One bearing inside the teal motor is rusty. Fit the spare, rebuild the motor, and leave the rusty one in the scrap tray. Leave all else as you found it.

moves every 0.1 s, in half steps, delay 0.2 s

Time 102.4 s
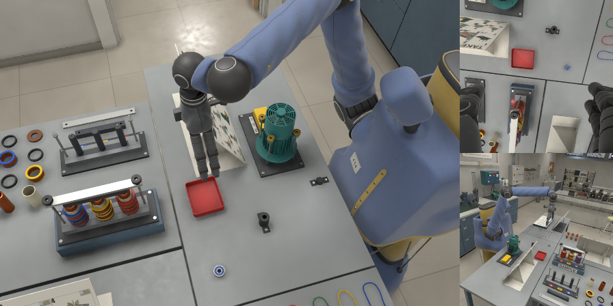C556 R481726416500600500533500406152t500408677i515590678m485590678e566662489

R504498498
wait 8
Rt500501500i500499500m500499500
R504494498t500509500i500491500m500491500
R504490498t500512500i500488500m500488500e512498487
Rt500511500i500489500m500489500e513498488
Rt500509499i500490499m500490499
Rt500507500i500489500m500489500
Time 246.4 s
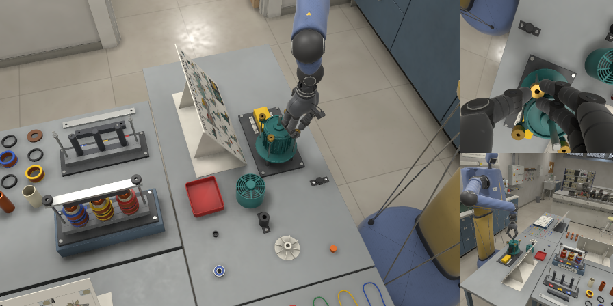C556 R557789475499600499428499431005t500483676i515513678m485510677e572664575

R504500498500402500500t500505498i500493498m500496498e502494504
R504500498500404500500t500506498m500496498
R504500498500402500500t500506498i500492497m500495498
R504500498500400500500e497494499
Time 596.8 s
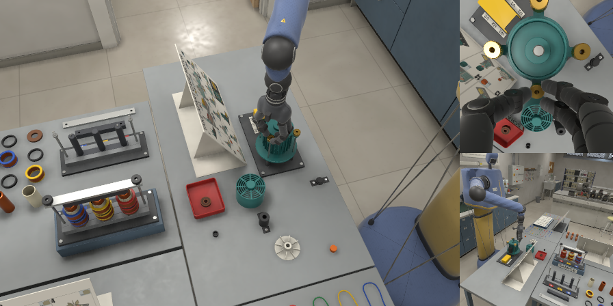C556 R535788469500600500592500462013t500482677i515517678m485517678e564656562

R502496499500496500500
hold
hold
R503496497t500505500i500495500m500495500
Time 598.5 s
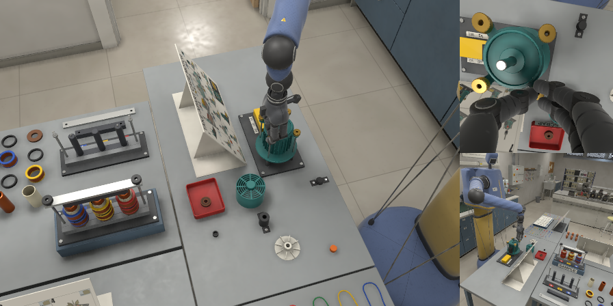C556 R535788469499600500517500402000t500490676i515504675m485512679e565663564

R507498495500602500500
R507498495500602500500
R504498494500604500500e502514506
R504500494498602501500m500496498
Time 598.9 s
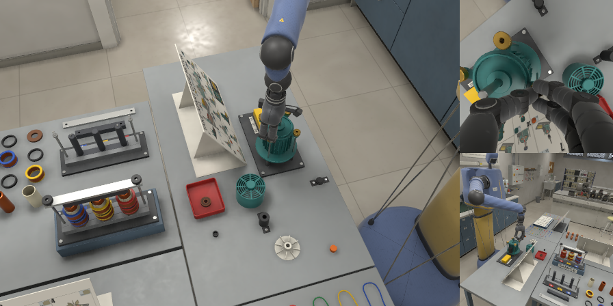C556 R535788469500600501447500416000t500491676i515504675m485504676e565665565

R502498495498602501500e505514507
R502498495498602501500
R500498494500578500500
R500500496500538500500i500497499
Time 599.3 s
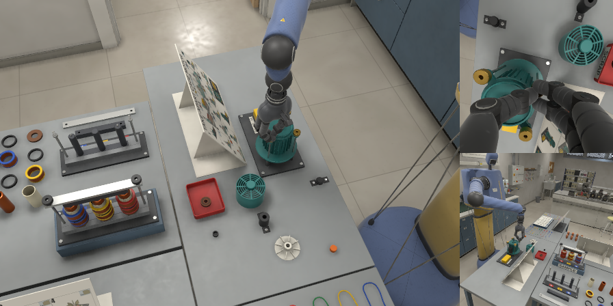C556 R535788469500600500404500473000t500491676i515504675m485504676e566667566

hold
R498498496499502503500
hold
hold
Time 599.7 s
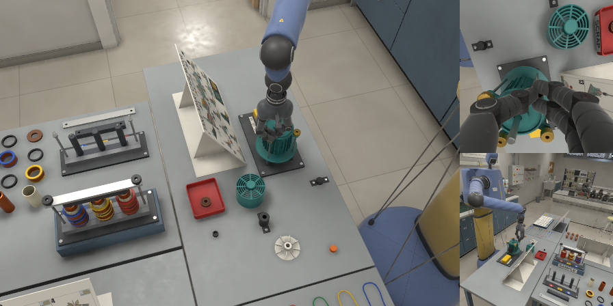C556 R535788469501600500400501499000t500491676i515504675m485504676e566668566

hold
R498500496500498500500t500507496i500499499m500499499
R499500498500496500500t500500499i500505501m500505501
R499500498499488503500t500493500i500511502m500511502
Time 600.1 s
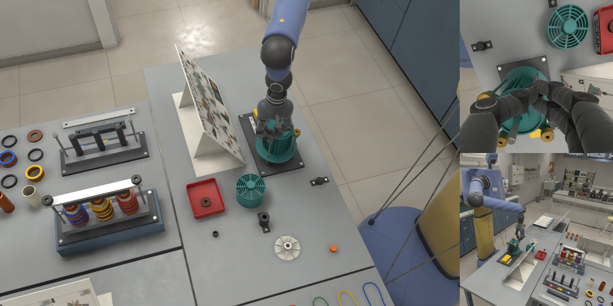C556 R535788469501600500400501499000t500491676i515504675m485504676e566669566

R501498497499476503500t500491501i500513503m500513503
R502492499500446500500t500490501i500513503m500513503e502488504
R502486499500418500500t500495501i500512503e497476497
R503482497500402500500m500503501
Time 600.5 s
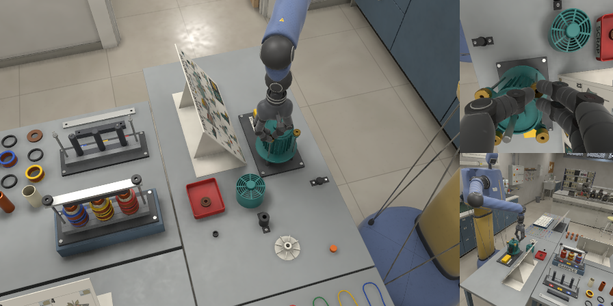C556 R535787469500600500402500479008t500483676i515512676m485515678e566668566

R503480497500400500500t500501500i500501500m500499500
R502480499500400500500i500498500m500499500e500480500
R500488500500402500500e498482501
R498492501500402500500i500498500e499486498
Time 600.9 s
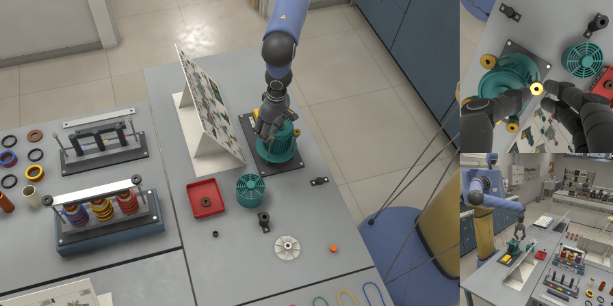C556 R535784469500600500439500420014t500481676i515519678m485517678e566663566

R493496505500402500500
R488496507500404500500e501484502
R484496509500406500500
R483496511500404500500
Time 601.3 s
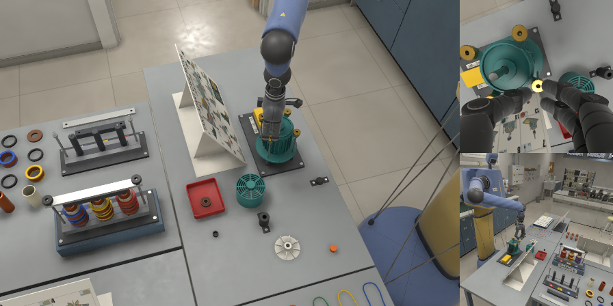C556 R533784470500600500505500400013t500482676i515517678m485517678e566659565

R483496516500408500500
R482496518500408500500e504486505
R484498524500408500500e505482507
R486496525500408500500e508482514
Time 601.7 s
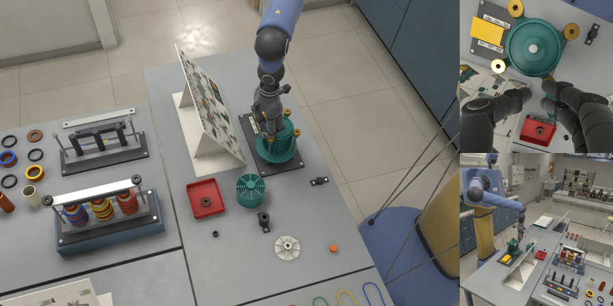C556 R529784473500600500567500426013t500482676i515517678m485517678e566656566

R490494528500408500500e510484515
R495498530500408500500e510490515
R498498533500408500500e512490519
R500494532499406503500e515482520
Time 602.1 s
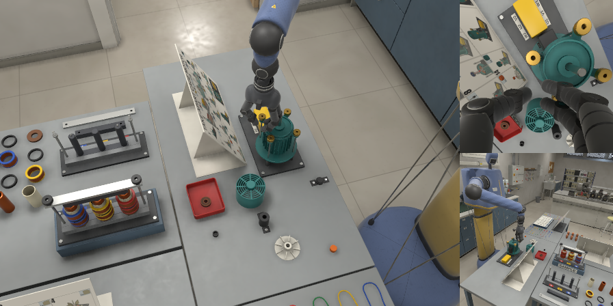C556 R526784480501600500599499483013t500482676i515517678m485517678e568653568

R507500532498404501500e518488523
R509496529500404500500e514488518
R512494525500404500500e514486518
R513496521500402500500e510488513
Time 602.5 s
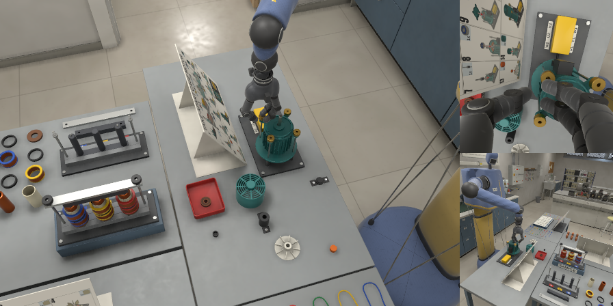C556 R526784487500600500587500550013t500482676i515517678m485517678e571649572

R513500516500402500500e509492511
R512496513500400500500e508484510
R510500509500400500500e503490501
R506500504500400500500e498488496
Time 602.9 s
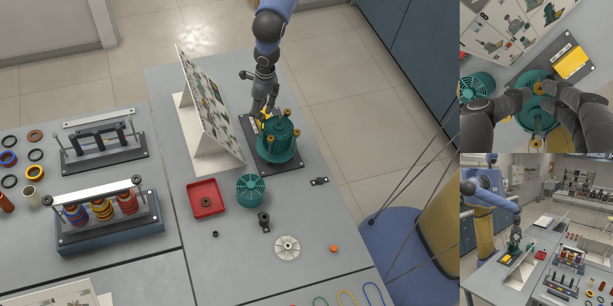C556 R528784491500600500533500594013t500482676i515517678m485517678e573645575

R504504500500400500500
R504508500500400500500
R504508498500400500500e497488493
R504506498498400501500e495484487
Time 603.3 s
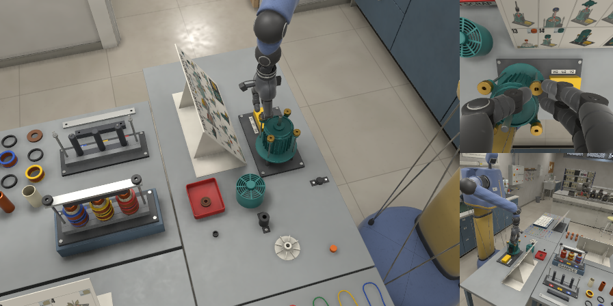C556 R529785492500600500462500593013t500482676i515517678m485517678e572643573

R504506498500402500500
R502502499500432500500
R502500499500472500500
hold
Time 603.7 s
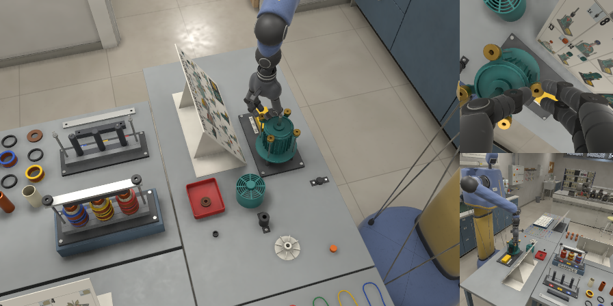C556 R529787492500600500414500551013t500482676i515517678m485517678e571640571

R504498498
hold
hold
R501496497t500505500i500495500m500495500
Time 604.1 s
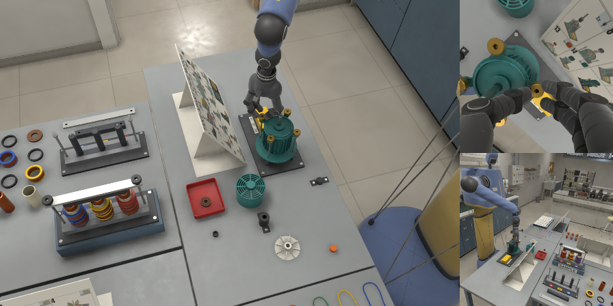C556 R529787492500600500413500549013t500482676i515517678m485517678e571640571

Re505518511
R501496497500502500500i500495500m500495500e506526515
R502498499500508500500t500505500i500495500m500494500e507528517
R502496499500520500500t500505500i500495500m500495500e508542520
R504498498500538500500t500505500i500495500m500495500
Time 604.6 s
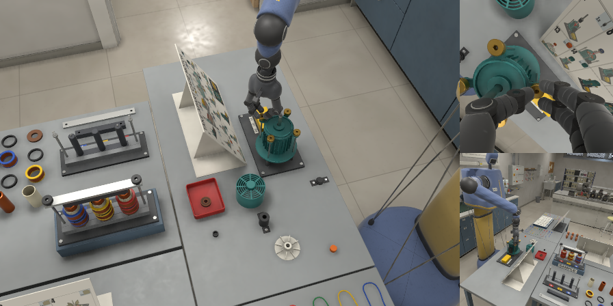C556 R529787491500600500413500550004t500486677i515512678m485512678e572643573

R502500499500564500500t500502499i500498499m500498499
R504500498502586499500t500504497i500496497m500495497
R504500498503598501500t500508496i500493496m500493496
R504500498503602501500t500509496i500492496m500491496
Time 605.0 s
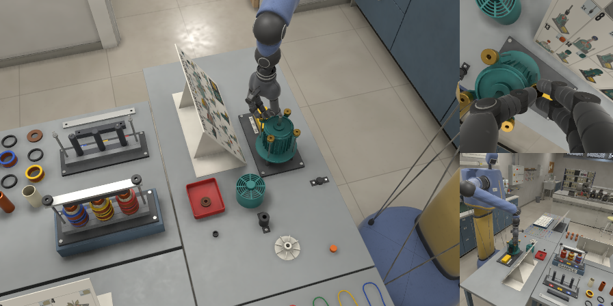C556 R529787491500600499435501576000t500490676i515509679m485509679e574649576

R504498498500600500500
R504498498500600500500e502516506
R504500498500600500500
R504500498503600501500
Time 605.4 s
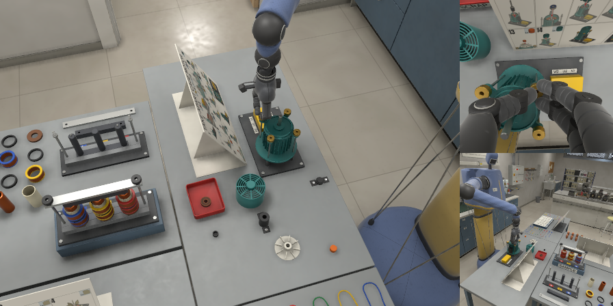C556 R529787491500600500502500600000t500490676i515509678m485510678e574654578

R504498498503600501500e502518504
R504498498500600500500
R502500499500598500500
R502500499500598500500
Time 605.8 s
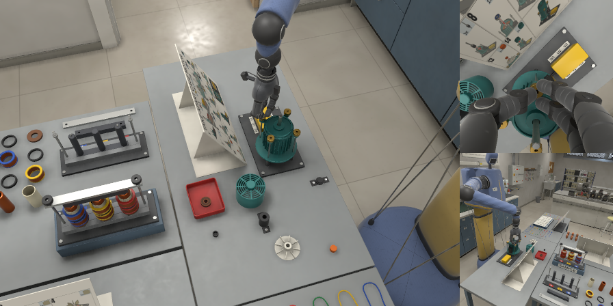C556 R529787491500600500568500573000t500490676i515509678m485509678e575657579

R502500499502598499500e497498497
R502500499502594499500
R502500499502592499500
R504498498500596500500
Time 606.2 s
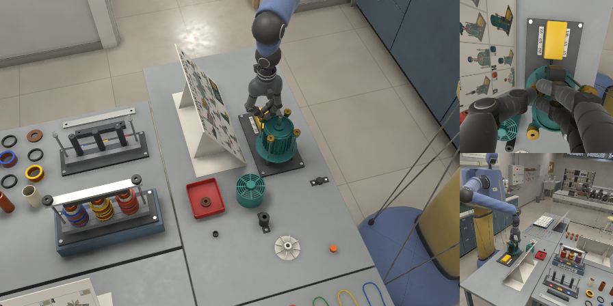C556 R529787491500600500599500511000t500490676i515509678m485510678e575658579

R503498501500598500500
R503500501500600500500
R502500499502600499500e497506499
R504498498502600499500
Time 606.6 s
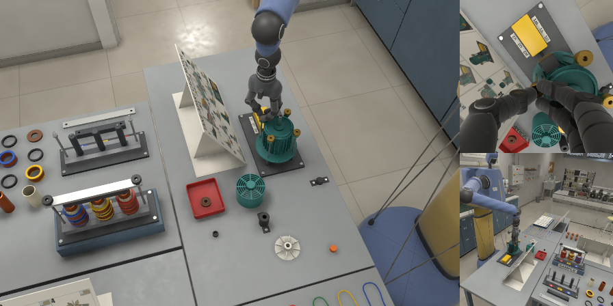C556 R529787491500600500583500444000t500490676i515510678m485510678e576662581

R504498498502600499500e500508500
R503500501500600500500
R503500501500600500500
R504498500500600500500e501514502
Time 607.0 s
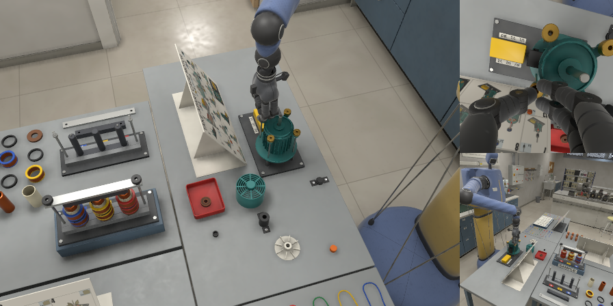C556 R529787491500600500526500403000t500490676i515510678m485510678e576663581

R504500498502598499500
R504500498502600499500
R502498499500600500500e504514505
R502498499500598500500
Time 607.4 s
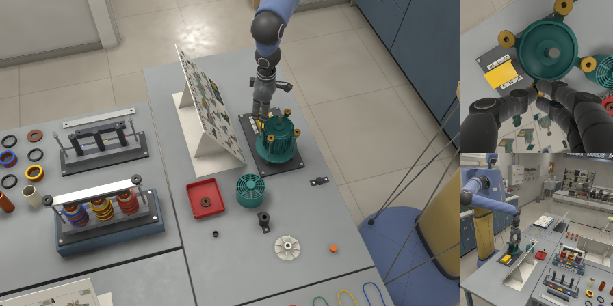C556 R529787491500600500455500411000t500490676i515510678m485510678e577666581

R503500501502600499500
R502500499502600499500e500510500
R504498498501598502500
R504498500501572502500
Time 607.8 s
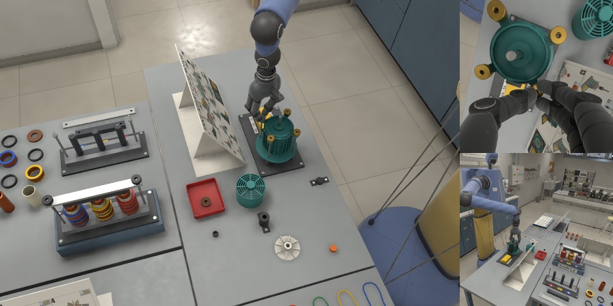C556 R529787491500600500407500464000t500490676i515510678m485510678e577668581

R503498501500536500500
hold
hold
Ri500492497m500492496
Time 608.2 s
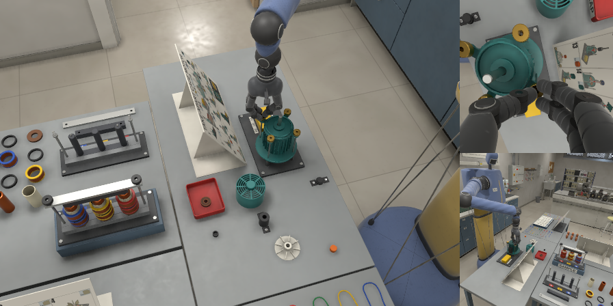C556 R529787491500600500400500505000t500490676i515509678m485510678e578669582

R504496498500494500500t500504498i500496498m500496498
R504496498500480500500t500497500i500503500m500503499
R502496499500460500500t500492501i500507500m500507500
R502494499501434502500t500491501i500507500m500508500
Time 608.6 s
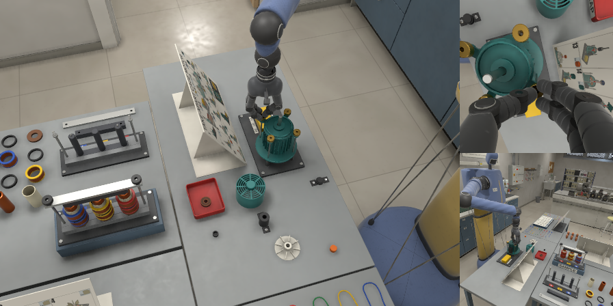C556 R529787491500600499400500499000t500490676i515510678m485510678e578669582

R504494498501412502500m500506500e496492495
R504496498500402500500m500502500
R501496497500398500500t500499500e497486497
R502498499500400500500t500501500
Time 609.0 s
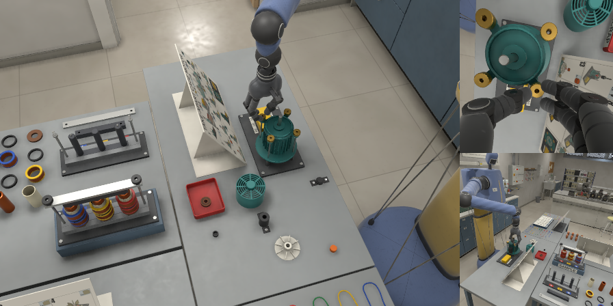C556 R529787491500600500417500445013t500481677i515517678m485517678e577667582

R503496497500398500500t500501500
R504496498500398500500e497490497
R504496498500400500500
R502496499500400500500
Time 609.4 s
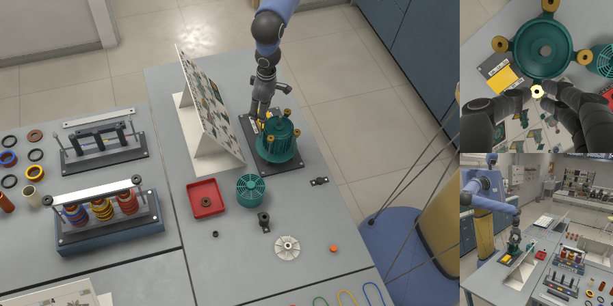C556 R529787491500600500476500403012t500482677i515517678m485517678e577665581

R504498498500400500500e497488497
R501498497500400500500
R501496497500400500500
R504498498500398500500
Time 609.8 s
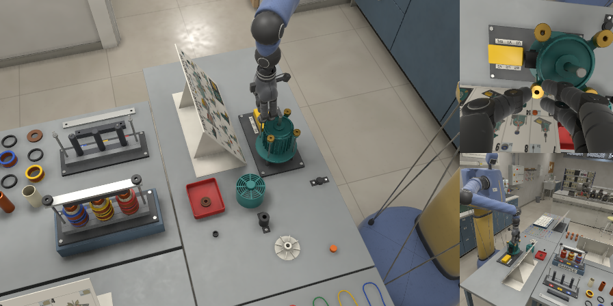C556 R529787491500600500546500411012t500482677i515517678m485517678e576662580

R504496498500398500500e498488501
R504496498500400500500
R502496499498400501500e498484494
R504498498498398501500
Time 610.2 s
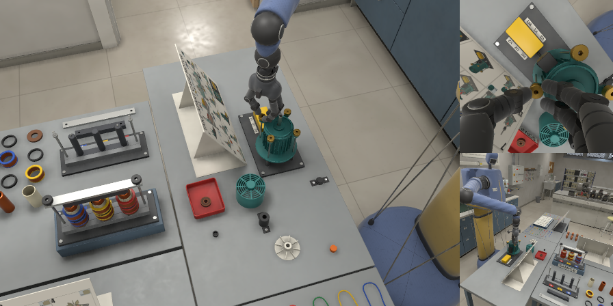C556 R529786491500600500594500465012t500482677i515517678m485517678e575660579

R501494497498400501500
R502496499500398500500
R502498499501400502500e494484491
R504498498501400502500
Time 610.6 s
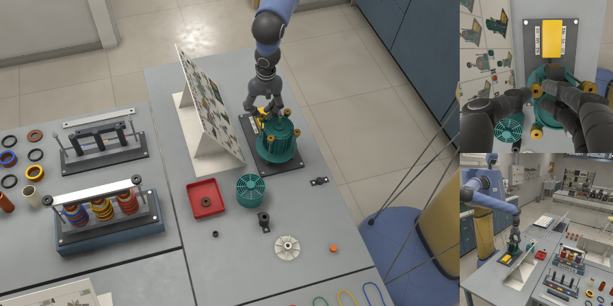C556 R529787491500600500593500537012t500482677i515517678m485517678e575657579

R503496497500400500500
R504498498500400500500
R501494497498400501500e500486496
R504496498500400500500
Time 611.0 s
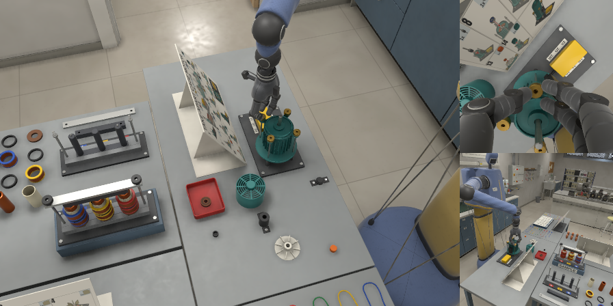C556 R529787491500600500544500590012t500482677i515517678m485517678e574654578

R504496498500398500500
R504496498500400500500e496486495
R504500498500398500500
R504500498500398500500
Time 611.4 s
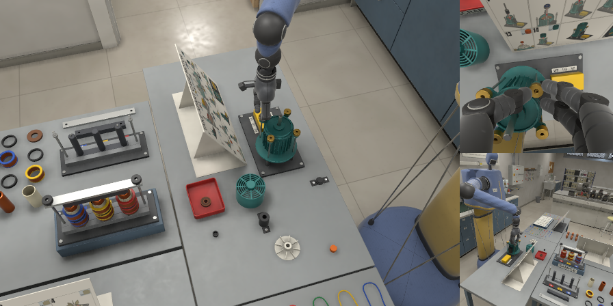C556 R529787492500600500474500597012t500482677i515517678m485517678e574650576

R504500498500408500500e497490493
R502498499500442500500
hold
hold
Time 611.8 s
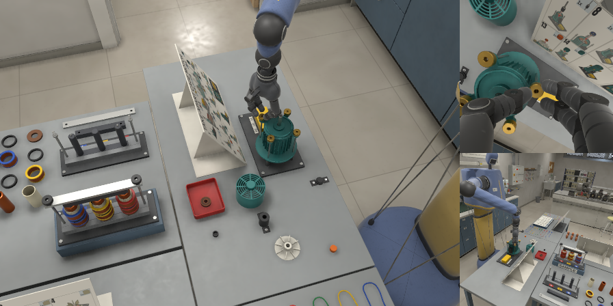C556 R529787491500600500423500564012t500482677i515517678m485517678e573647575

Rt500501500
Rt500505500i500495500m500495500
hold
R501496497500502500500t500500499m500495500
R502496499500508500500t500498500i500495500m500495500
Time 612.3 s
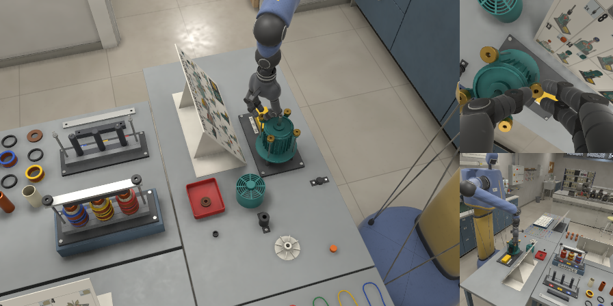C556 R529787492500600500422500563009t500484677i515515678m485515678e573647575

R502498499500520500500t500498500i500495500m500495500
R502498499500536500500i500495500m500495500
R501496497500562500500t500502499i500499499m500499499
R503496497500586500500t500506498i500498498m500498498e502516506
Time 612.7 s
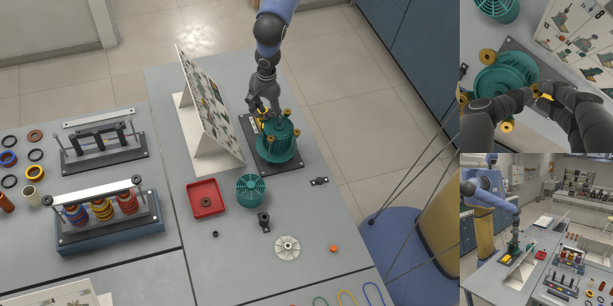C556 R529787492500600500429500571004t500483677i515510678m485509678e573648575

R504498498500596500500t500509497i500496498m500494497
R504498498501598502500t500510496i500494497m500492496
R504498498503600501500e503518507
R504498498502600499500
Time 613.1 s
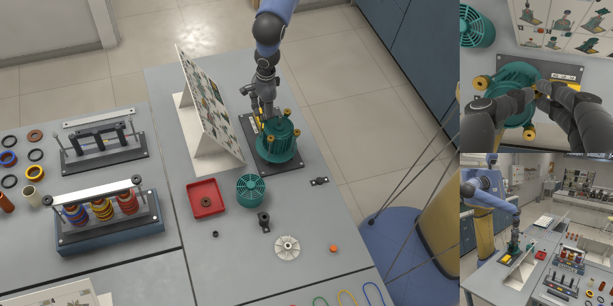C556 R528787492500600500482500598000t500488675i515508677m485510678e574652577

R504498498500598500500
R504498498500598500500e502514506
R504498498500600500500
R501498497500600500500
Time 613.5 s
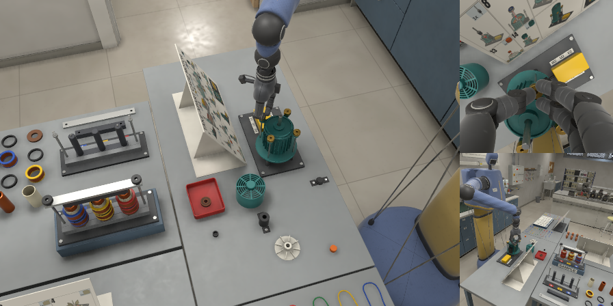C556 R529787492500600500552500586000t500488675i515508677m485510678e575655578

R501498497500600500500
R501498497502598499500e501518502
R501498497502600499500
R501498497503600501500e501514502
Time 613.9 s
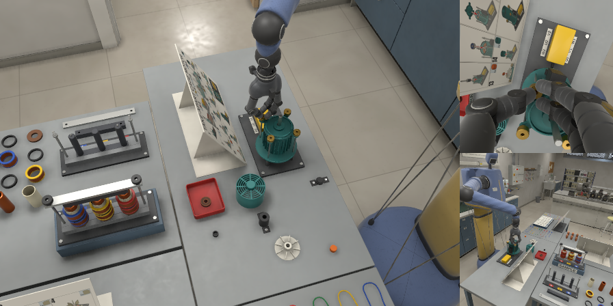C556 R529787492500600500595500530000t500488675i515508677m485510678e575658579

R502498499501600502500
R500498500500600500500e504514505
R500498500500598500500
R500498500501600502500
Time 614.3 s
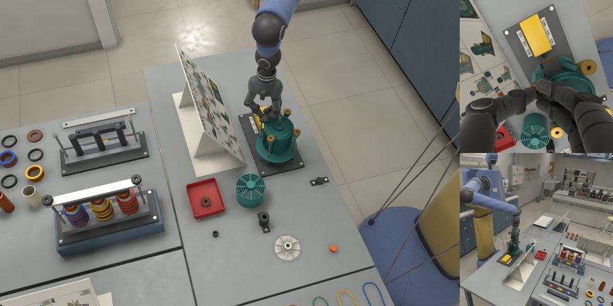C556 R529787491500600500591500460000t500488675i515508677m485510678e576661580

R500498500501600502500m500491497e502514506
R500498500500600500500
R500498500502598499500
R500498500503598501500
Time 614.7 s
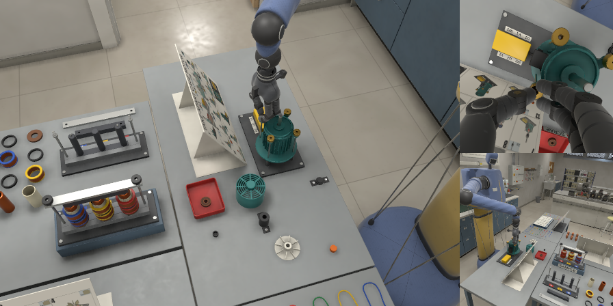C556 R529787491500600500542500409000t500488675i515508677m485511678e576663581

R500498500503600501500
R501498502501600502500e501504502
R501498502500600500500
R501498502500600500500
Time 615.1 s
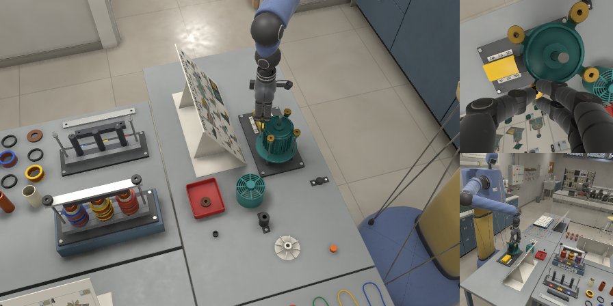C556 R529787491500600500472500404000t500488675i515508677m485511678e577666581

R501498502502598499500
R503498501503598501500e499512498
R503498501503600501500
R503498503500600500500e503510503
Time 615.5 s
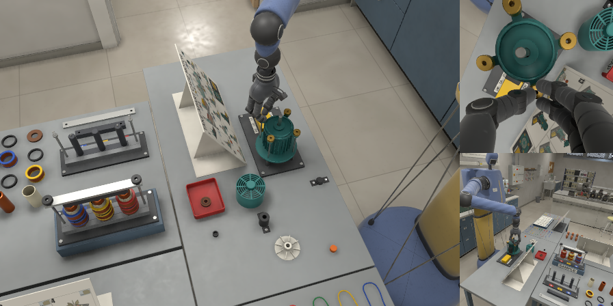C556 R529787491500600500416500446000t500488675i515508677m485510678e577669582

R503498503500596500500
R503498503502568499500
hold
hold
